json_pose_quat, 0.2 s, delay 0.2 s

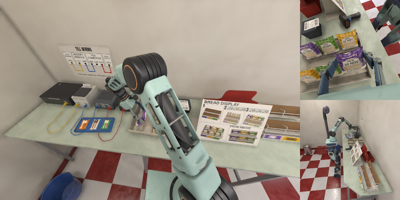R 424 246 160, -3 -55 -83, -100 4 0, 89. Base. Camera 2 145 726, 71 8 -70, 12 -99 0
{"arm": {"position": [0.424, 0.246, 0.160], "rotation": [0.210, 0.662, -0.691, 0.200], "gripper": 0.089}, "base": [0.000, 0.000, 0.000]}

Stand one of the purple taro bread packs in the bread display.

{"arm": {"position": [0.457, 0.171, 0.247], "rotation": [0.208, 0.681, -0.671, 0.208]}}
